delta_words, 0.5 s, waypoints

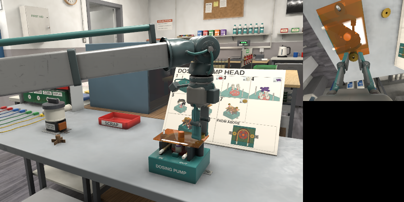R 131 241 637, 0 100 0, 67 0 74, 25. Base. Camera 1241, -1 23 97, 100 3 0

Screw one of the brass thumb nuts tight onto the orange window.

R down 1 cw 80 close 24 B500500500
